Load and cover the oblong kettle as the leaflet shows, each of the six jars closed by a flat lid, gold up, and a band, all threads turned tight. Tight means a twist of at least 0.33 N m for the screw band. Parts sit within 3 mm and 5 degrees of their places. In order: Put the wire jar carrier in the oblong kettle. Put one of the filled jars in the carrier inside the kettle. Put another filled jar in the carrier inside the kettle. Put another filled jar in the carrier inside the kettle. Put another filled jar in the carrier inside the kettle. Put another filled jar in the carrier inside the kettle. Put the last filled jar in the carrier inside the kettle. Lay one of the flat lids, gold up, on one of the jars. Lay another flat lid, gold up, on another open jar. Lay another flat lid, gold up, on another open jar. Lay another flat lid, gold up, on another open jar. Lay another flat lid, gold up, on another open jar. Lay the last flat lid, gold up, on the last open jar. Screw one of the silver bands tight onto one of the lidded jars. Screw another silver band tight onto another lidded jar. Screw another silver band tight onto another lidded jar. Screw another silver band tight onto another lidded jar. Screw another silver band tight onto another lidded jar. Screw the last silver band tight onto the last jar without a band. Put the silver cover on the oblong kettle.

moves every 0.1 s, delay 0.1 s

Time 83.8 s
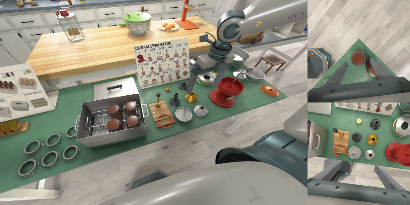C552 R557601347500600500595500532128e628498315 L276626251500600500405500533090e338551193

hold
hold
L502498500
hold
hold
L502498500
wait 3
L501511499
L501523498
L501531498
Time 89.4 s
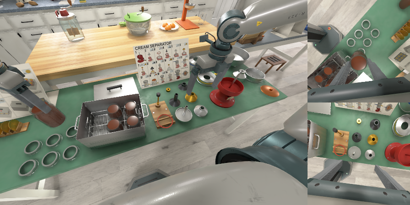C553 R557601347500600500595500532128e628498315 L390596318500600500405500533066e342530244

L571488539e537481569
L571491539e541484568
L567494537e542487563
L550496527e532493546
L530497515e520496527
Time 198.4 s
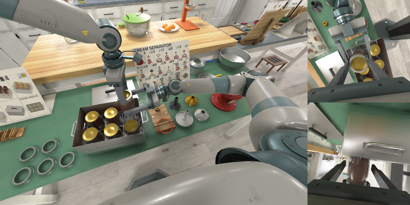C553 R462619338405526480520500402100e610587339 L466605339499600500507500400073e404496298

R499499498500500500460
R499499498500500500460 L500496499500499499500
R499499498500500500490
R500499498500500500490
R500499498500500500490
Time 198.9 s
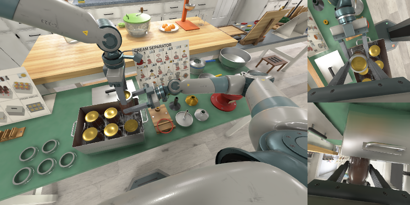C553 R462619338405526480521500402077e609587340 L466605339499600500510500400073e404495298

hold
R499499498
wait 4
R499499498501498500500 L499497498501522500500e495507502
R499498498501496500500 L499497498501544500500
R499498497500494500500 L499497498500563499500
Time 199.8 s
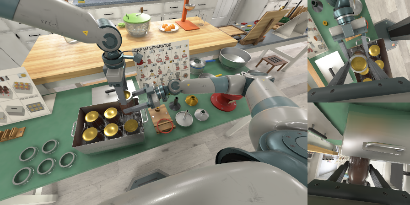C553 R462619338406526480521500402077e609587340 L467605339500600500501500400073e404496299

R499498497500493500500 L499497499500570500500
R499498498500493500500 L499497499500572500500e484526507
R499498497500492500500 L499497499500573500500
R500498497500492500500 L500497499500574499500e487524506
R500498497500492500500 L500497499500574499500
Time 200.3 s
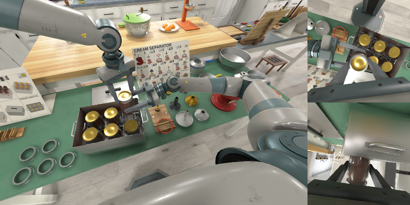C553 R462618337408526471530500405077e607591339 L467605338499600500421499438073e398504301

R499498497500493500500 L499497499500574499500
R499498497501493500500 L499497498500574500500
R499498497501493500500 L500497499500574500500e491521504
R500498497501492500500 L500497499500574499500
R500498496500492500500 L500497499500575499500e492519503
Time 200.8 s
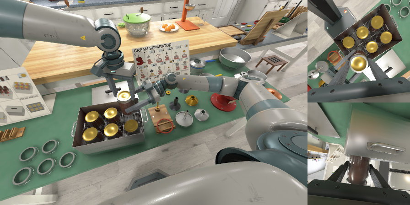C553 R463618337411526462539500408077e605593340 L466605338499600500405499531073e394512302

R500498496500492500500 L500497499500575499500
R499498496500492500500 L499497499500575500500
R500498497501492500500 L500497499500574500500e495518504
R500498497501492500500 L500497499500574500500
R500498497501492500500 L500497499500574499500e496516503
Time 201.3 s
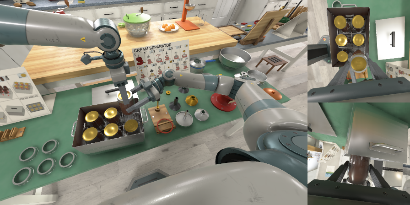C553 R463618336416526453549500413077e601594341 L467605338500600500473500596073e391519304

R499498497500493500500 L500497499500574499500
R499498497500493500500 L499497499500574499500
R500498497500493500500 L500497499500574500500e497513502
R500498497501492500500 L500497499501574500500
R500498497501492500500 L500497499501574500500
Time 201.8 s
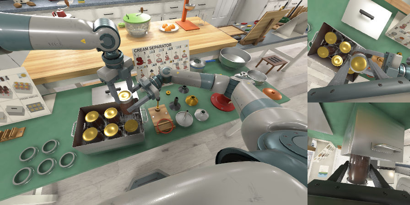C553 R463617336421526445557500418077e597594343 L467605338500600499565501576073e390525305

R500498497500492500500e485497508 L500497499501574500500e498513502
R500498497500492500500 L500497499500575500500
R500498497500493500500 L500498499500575500500e498512502
R500498497500493500500 L500497499500575500500
R500498497500493500500 L500497499501572499500
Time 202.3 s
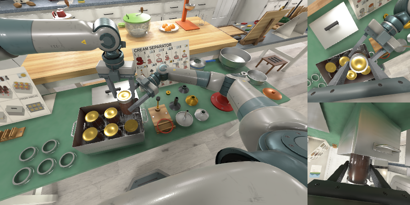C553 R463617336427526437565500424077e592594345 L467605338500600499599500488073e389530305

L500498498501563499500e499509501
L499498499501552500500
L500497499501538500500
R501498497500497500500 L501497498500528500500
L501497497500519500500
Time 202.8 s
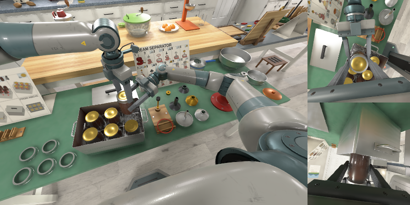C553 R463617336427526436566500425077e591593346 L467605339500600500569500427073e388533306

hold
L499498499500507500500
L499498498
R501498497
hold
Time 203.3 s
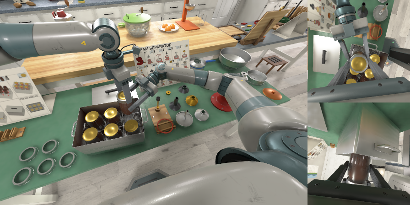C553 R463617336429526434568500427077e590593346 L467604339500600500560500420073e388534306

R501498497500497500523
hold
hold
hold
hold
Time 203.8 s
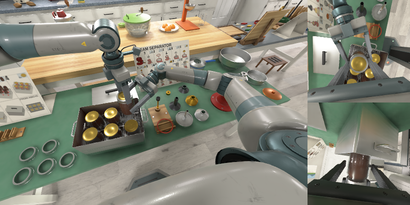C553 R464617335430526433569500428100e589593347 L467605338500600500558500418073e388534306

hold
R502499501
R512495511
R525490524
R536486534
R542483538 L500498499500497500500
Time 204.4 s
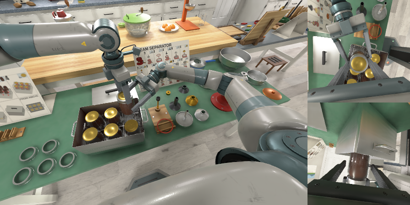C553 R466616338431526433570500428100e590592347 L467605338500600500558500418073e388534306

R543483539 L500504499500485500500
R541483538 L499511499500471500500
R530487528 L499516498500459500500
L499518498500454500500e502507502
L499519498500451500500e502507502
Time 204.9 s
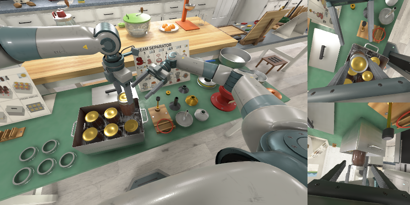C553 R482610353431526433570500428100e596588346 L467608339500600500575500434073e388535306

L499519498500451500500e502507502
L499520498500450500500e501509502
L499520498500451500500e501510502
L500520498500451500500e501510502
L499520498500451500500
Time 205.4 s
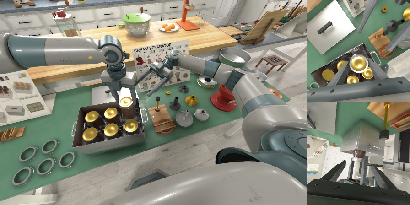C553 R483609355431526433570500428100e597587346 L466617338500600500600500493073e388538307

L500519498500450500500
L499519498500450500500
L499520498500450500500
L499520498500453500500
L500517498500465500500
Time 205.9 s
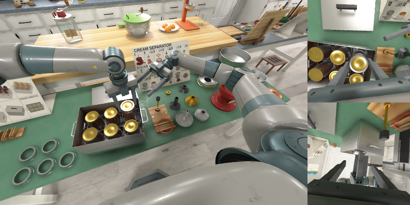C553 R483609355431526433570500428100e596587346 L466625338500600500583500556073e389543307

L499515499
L500513498500491500500
L499511499
L499507499
L499503498500501500500
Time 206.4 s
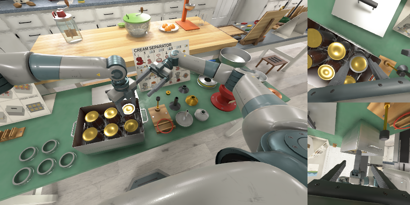C553 R483609355431526433570500428100e596587346 L466633338500600500562500578073e389548308

L500499498500507500500
L500499498500514500500
L500499499500520500500e502499501
L500499499500521500500
L499499499500516500500
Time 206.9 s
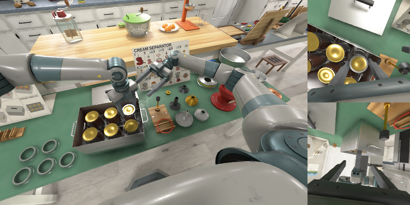C553 R483609355431526433570500428100e596587346 L466634338500600500570500571073e389548308

hold
L499499498500504500500
hold
hold
hold
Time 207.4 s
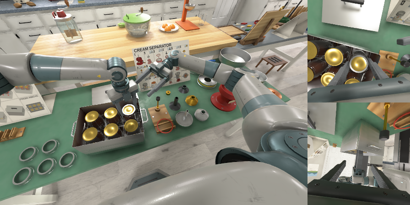C553 R483609355431526433570500428100e596587346 L466634338500600500580500560073e389548308

hold
hold
R499498498
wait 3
L499498499
L499500499500500500510
L499500499500500500506
hold
hold
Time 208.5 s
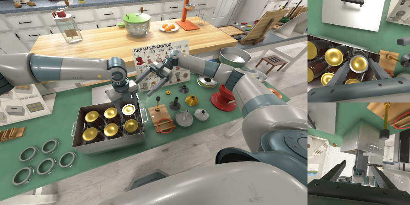C553 R483609355431526433570500428100e596587347 L466634338500600500580500560079e389548308

L500495499
L500474499
R499499497501501500500 L497453496500499500500
R502500490501504500500e513497495 L482445485500492500500
R505500480501507499500 L463451471500484500500e463467472
R508501473501509498500 L447465459500477500500e446476459
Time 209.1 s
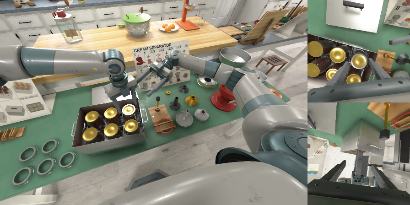C553 R483609354430526433569500428100e597587346 L465624338500600500579500562079e388542306

R509501470501510498500 L438476452500473500508e439483450
R510501469501511499500 L434484449499472500500e440489445
R510501469501511499500 L433489448499472500503e440493439
R510500469501511500500 L433494448499472500500e441497433
R510501469500511500500 L433497448499472500500
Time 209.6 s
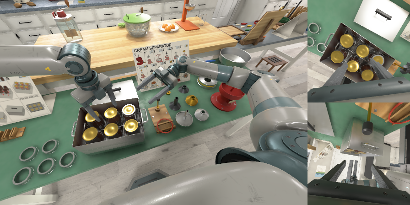C553 R487610344422528444559500419100e613585339 L444614322500600501555499584090e366534288

R510500469500511501500 L433502447499472500500
R511500469499511501500 L432506448499472500500
R511500469499511501500 L433512448499472500500e456516414
R511500469499511501500 L435518449499472501500e462519413
R511500469499511502500 L438527451499472501500e469522414
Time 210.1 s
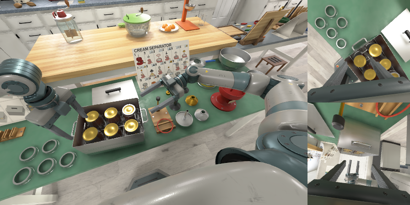C553 R491611333415528456546500411100e626583329 L418615302501600500520499598090e346537258

R510500471499510502500 L441536454500472501500
R508500479499507502500 L448547460500472501500
R505499487500504501500 L457557466500472501500
R502499494 L470564475499475501500
L481565485500479501500
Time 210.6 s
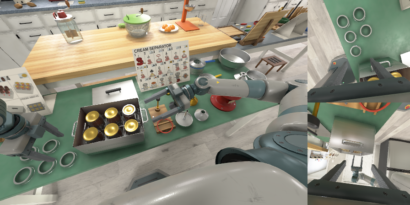C552 R494611324410526466535500406100e635580321 L397629286501600500483500599090e336548228

L491559491500487500500e501521499
L497548496
L499532497500497500500
hold
hold
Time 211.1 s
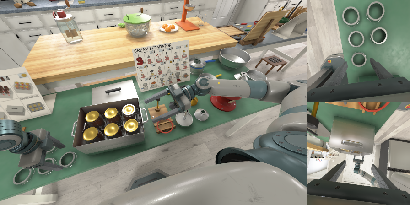C552 R494611323409526467535500406100e636580321 L392651282500600500465500594090e336556224

hold
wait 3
L501499500
R501500500 L502499500
R501501500
L502499500
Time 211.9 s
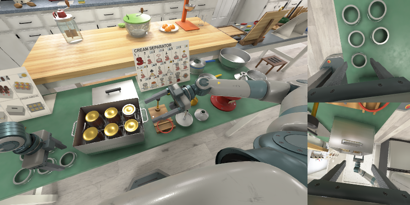C552 R495611323409526467535501406100e636580321 L392652282500600500465500594090e336556225

hold
hold
hold
L500511500
L501521500
L501529500
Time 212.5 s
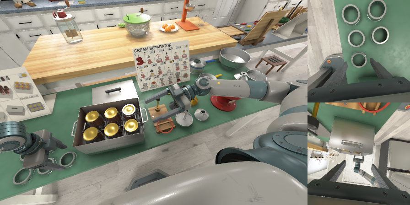C552 R495612323409526467535501406100e636580321 L392653282500600500465500594090e336556225

L500528500
L500520500
hold
hold
hold
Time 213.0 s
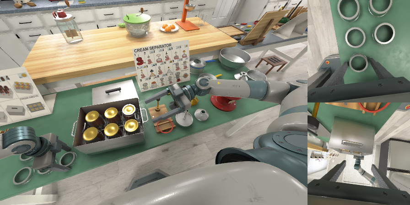C552 R495612323409526467535500406100e636580320 L392662283500600499465501594090e337561228

hold
L500500499501500500460
L500499499501500500460
L500499499500500500460
hold
hold
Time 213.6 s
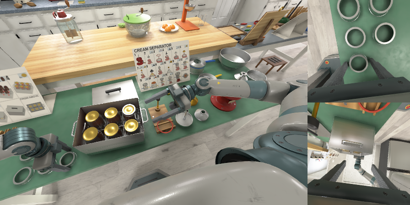C552 R495612323409526467535501406100e636580320 L392662283500600500465500594090e337561228

L501500500500500500490
L501499499500500500490
L501499499500500500490
hold
hold
L500473500
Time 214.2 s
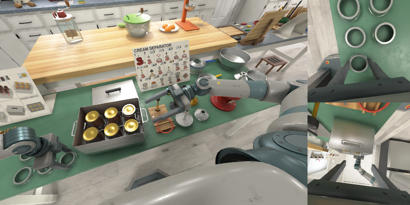C552 R495612323409526467535501406100e636580320 L392662283500600500465500594073e337561228

L500448501501499500500e497477488
L499426507501494500500
L500420514500488500500
R501499499 L503422527499479500500
L509427539499472500500e505468535
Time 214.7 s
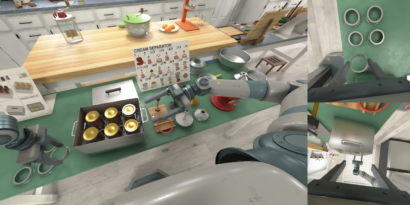C552 R495611323409526467535501406100e636580321 L392642286500600501458499591073e336554225

L521434548499467500500
L533441552499464500500
L547451552500463500500
L558459550500463500500e529473582
L567469546500464500500e536473584
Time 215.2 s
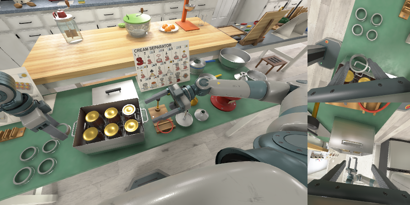C552 R495612323409526467535500406100e636580320 L402619304500600499423501564073e340542243

L573477543501464500500
L577485538501463500500
L581490533501463500500
L583495527501463500500e558488575
L585500521501463499500e563489570
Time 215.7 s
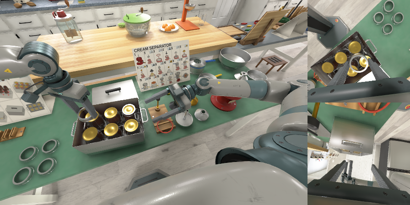C553 R495611323409526467535500406100e636580320 L430611320499600500402500521073e355533274

L586504512501463499500
L586507503501463499500
L582510486500463499500
L574513473500464499500
L553521469500472499500
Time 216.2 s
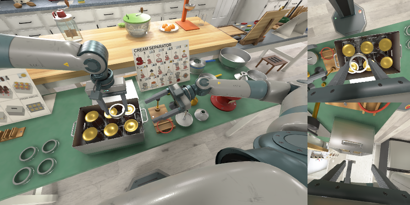C553 R495611323409526467535500406100e636580320 L462613322499600500404499473073e379530299

L532527474500481499500
L514524484
hold
hold
hold
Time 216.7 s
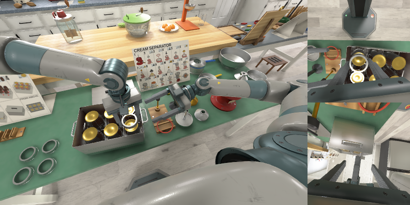C553 R494611323409526467535500406100e635580320 L473621315500600500412500453073e391534308

hold
hold
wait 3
L498500498
hold
hold
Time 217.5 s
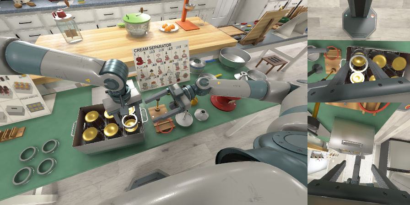C553 R495611323409526467535500406100e635580320 L473621315500600500412500453073e391534308

hold
hold
L499508498
L499517498e503511503
L499522498e502513503
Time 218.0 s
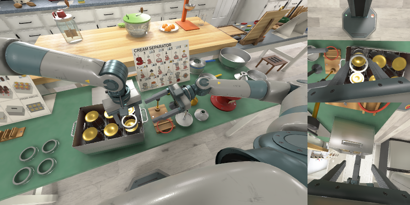C553 R495611323409526467535501406100e635580320 L472622315500600500412500453073e390534308

L499522499
L499518499
L500515499
L500513498
L500512498
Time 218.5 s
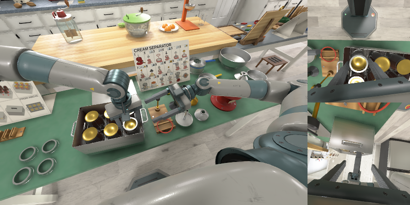C553 R495611323409526467535500406100e635580320 L472630315500600500412500453073e391539309

L499509499
L499505499
hold
hold
L499505499500514500500
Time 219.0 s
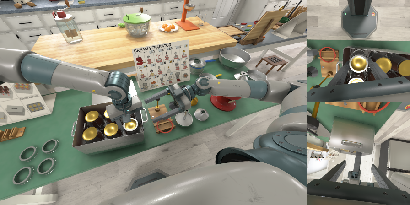C552 R494611323409526467535501406100e635580320 L472632315500600500412500453073e391541309

L499505499500528500500
L499505499500541500500
L499505499500546500500e502499501
L499505499500548500500e502498501
L499505499500549500500e502498501
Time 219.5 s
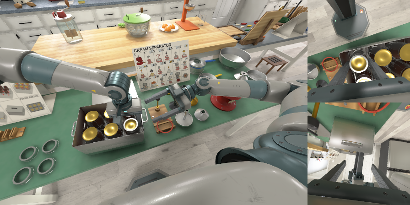C552 R494611323409526467535501406100e635580320 L472632315500600500400500491073e391541309

L499505499500549500500e502500501
L499505499500549500500e502501501
L499505499500549500500e501501501
L499505499500549500500e502500501
L499505499500549500500e502500501
